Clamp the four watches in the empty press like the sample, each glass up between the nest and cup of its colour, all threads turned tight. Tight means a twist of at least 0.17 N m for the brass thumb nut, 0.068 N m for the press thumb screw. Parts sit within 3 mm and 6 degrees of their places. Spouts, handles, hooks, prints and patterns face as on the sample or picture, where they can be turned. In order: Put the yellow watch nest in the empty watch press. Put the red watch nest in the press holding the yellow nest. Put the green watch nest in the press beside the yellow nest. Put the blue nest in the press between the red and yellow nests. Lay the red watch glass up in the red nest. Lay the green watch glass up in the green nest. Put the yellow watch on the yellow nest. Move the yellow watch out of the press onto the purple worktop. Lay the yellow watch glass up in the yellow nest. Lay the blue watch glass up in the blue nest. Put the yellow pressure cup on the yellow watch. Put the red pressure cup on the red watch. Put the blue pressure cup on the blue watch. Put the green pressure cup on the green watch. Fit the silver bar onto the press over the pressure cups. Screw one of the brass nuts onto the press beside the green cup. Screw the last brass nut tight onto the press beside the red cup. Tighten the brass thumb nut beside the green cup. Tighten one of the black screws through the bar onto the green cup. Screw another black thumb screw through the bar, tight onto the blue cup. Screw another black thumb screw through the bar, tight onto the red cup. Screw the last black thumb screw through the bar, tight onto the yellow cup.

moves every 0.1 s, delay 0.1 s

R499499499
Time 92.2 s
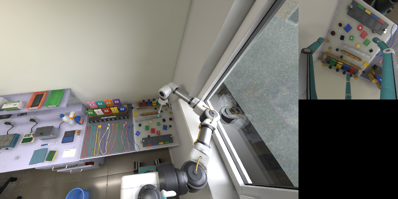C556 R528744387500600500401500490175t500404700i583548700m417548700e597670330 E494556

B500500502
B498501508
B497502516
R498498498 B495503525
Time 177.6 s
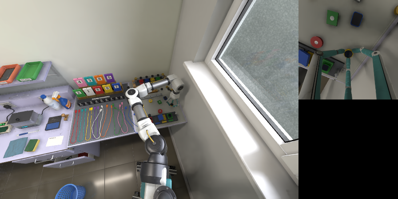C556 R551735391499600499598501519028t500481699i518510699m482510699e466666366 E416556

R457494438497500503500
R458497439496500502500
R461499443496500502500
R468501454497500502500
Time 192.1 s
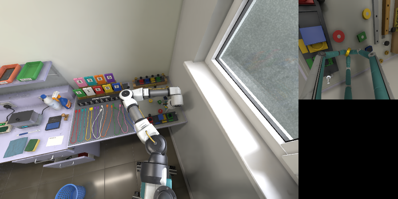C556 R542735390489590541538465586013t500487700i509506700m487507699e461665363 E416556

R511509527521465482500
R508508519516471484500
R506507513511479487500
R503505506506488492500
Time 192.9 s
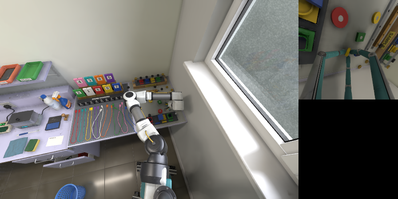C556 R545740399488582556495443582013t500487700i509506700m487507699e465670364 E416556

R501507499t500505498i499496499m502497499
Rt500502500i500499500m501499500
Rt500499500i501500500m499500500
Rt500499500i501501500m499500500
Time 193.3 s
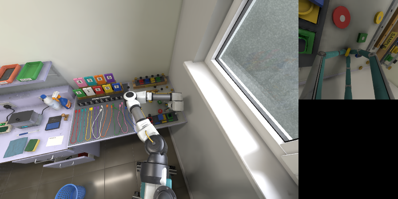C556 R545742400488582556495443582015t500486700i510506700m487508700e465671365 E416556

Rt500498500i502501500m498501500
Rt500498500i503501500m497501500
Rt500494500i507503500m495503500
Rt500494499i507504500m495503500
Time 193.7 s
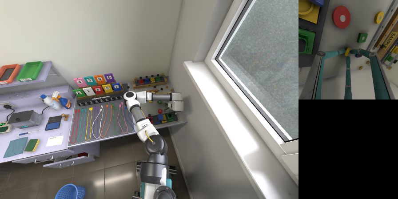C556 R545742399488582556495443582022t500482700i513508700m484509700e465671365 E416556

Rt500496499m498501500
hold
R501499498
R501499494t500498500
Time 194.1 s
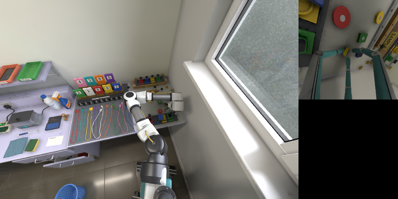C556 R545742399488582556495443582030t500479699i518511700m481511700e465671365 E416556

R502499490
R504499486
R504498483
R505493482
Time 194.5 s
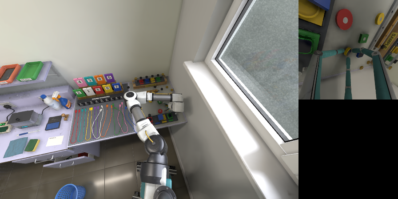C556 R545742396488582556495443582030t500479699i518511700m481511700e466671365 E416556

R505487482t500499501
R504480486
R502476490t500501500
R501481494
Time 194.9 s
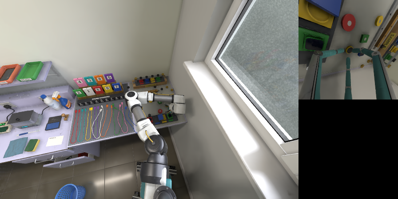C556 R546737392488582556495443582031t500478700i518511700m481511700e467671366 E416556

hold
R501495498
R501497499
hold
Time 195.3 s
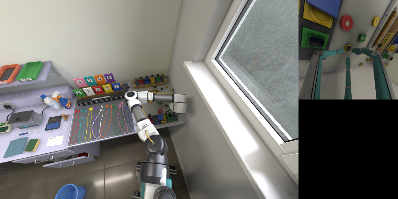C556 R546735391488582556495443582030t500478699i518511700m481511700e467671366 E416556

hold
R500498498500499499500t500498500i503501500m498502500
R498498496499499498500t500492500i507504500m493504500
R494496491496499496500t500487500i512507500m488507500e485496493
R488494486493499494500t500486500i512507500m487507500e474492488
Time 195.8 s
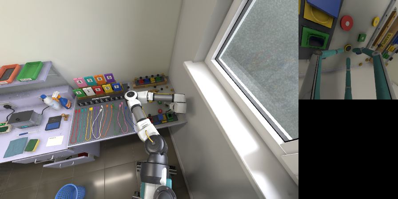C556 R546735391489582555494444583040t500473699i523513700m477513700e466671365 E416556

R482492480489499492500e462495480
R478491476486499490500
R475490473484499488500m499501500
R474490472484499488500
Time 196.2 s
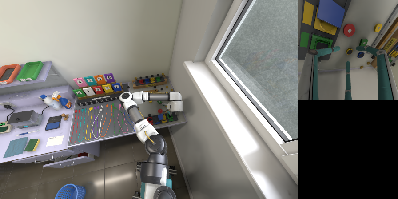C556 R541733384496589545489455588064t500462699i533519700m467519700e454670357 E416556

R474491471483499487500
R474493471483499488500
R474495471483499488500
R475496471483499488500
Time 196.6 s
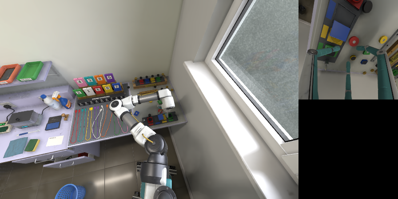C556 R534731374508596528483473595064t500462699i533519700m467519700e439676343 E416556

R476498472484498489500
R478499475485498489500
R482502480487498492500
R487505485491499494500
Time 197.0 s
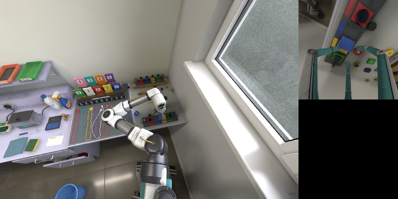C556 R527731365520597512479492597064t500462699i533519700m467519700e430681328 E416556

R493505491494499497500
R497504495
hold
hold
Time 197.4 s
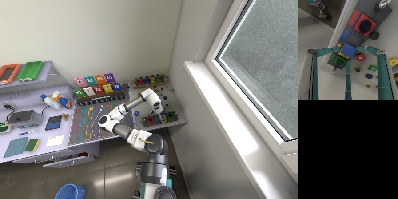C556 R525732362524597506478500597064t500462699i533519700m467519700e428683324 E416556

hold
hold
R501505500500500498500
R502511501501499496500
R503515502
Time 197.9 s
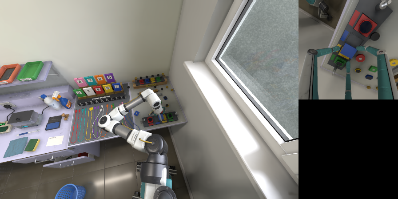C556 R525733362524597505478500597064t500462699i533519700m467519700e428685322 E416556

R504516502
R504514501
R504510500
R503506499
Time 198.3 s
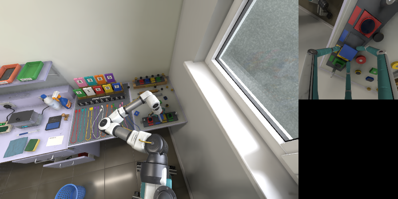C556 R526738363527596506477500597064t500462699i533519700m467519700e428688320 E416556

hold
R501500499
Rt500503500i498498500m503498500
Rt500505500i496497500m505497500
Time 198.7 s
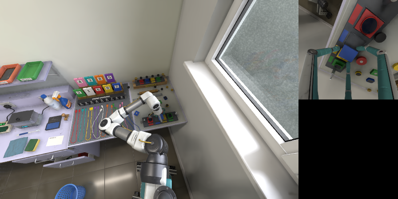C556 R526739363527596506477500597063t500462699i533519700m467519700e428688320 E416556

Rt500505500i496497500
Rt500505500i496498500m505497500
Rt500505500i495498500m505497500
Rt500501500i499499500m502499500
Rt500504499i493496498m507496498
